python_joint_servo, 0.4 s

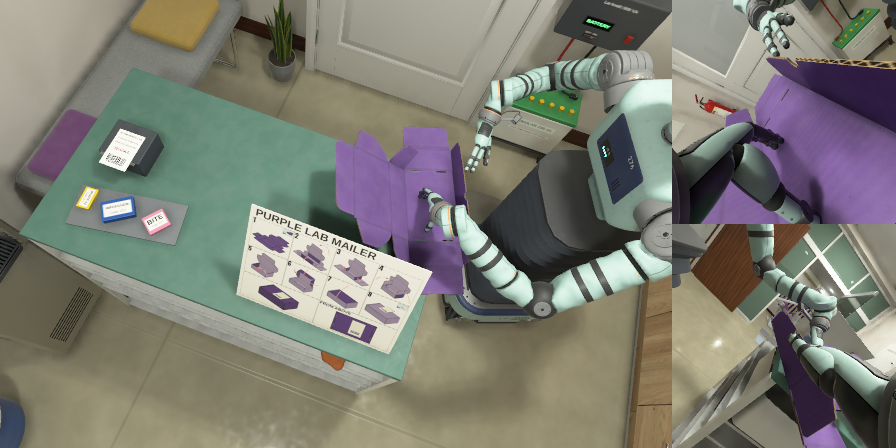R joints 5 38 -13 130 86 -72 -8, 360 -135 900, 16 30 -94, 42 84 34, 24, tips 46 87 63, 22 119 84, 3 130 82. L joints 48 25 -32 87 91 -88 -23, 516 40 892, 18 -2 -98, -2 100 -2, 81, tips 13 12 102, 18 -89 104, 4 -91 105. Torso joints 266. Base. Camera 872 575 2101, -8 -38 -92, -100 1 8
right.servo_j([0.094, 0.671, -0.221, 2.265, 1.501, -1.257, -0.144])
right.gripper.move(0.024)
right.move_thumb(0.046, 0.087, 0.063)
right.move_index(0.022, 0.119, 0.084)
right.move_middle(0.003, 0.130, 0.082)
left.servo_j([0.845, 0.442, -0.563, 1.518, 1.593, -1.532, -0.400])
left.gripper.move(0.081)
left.move_thumb(0.013, 0.012, 0.102)
left.move_index(0.018, -0.089, 0.104)
left.move_middle(0.004, -0.091, 0.105)
torso.move(0.266)
base.move(0.000, 0.000, 0.000)

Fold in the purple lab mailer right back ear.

right.servo_j([0.315, 0.896, -0.205, 2.153, 1.953, -1.396, -0.245])
right.gripper.move(0.023)
right.move_index(0.023, 0.120, 0.081)
right.move_middle(0.004, 0.128, 0.085)
left.servo_j([0.833, 0.435, -0.566, 1.500, 1.586, -1.522, -0.422])
left.gripper.move(0.074)
left.move_thumb(0.020, 0.006, 0.103)
left.move_index(0.018, -0.089, 0.105)
left.move_middle(0.006, -0.082, 0.107)
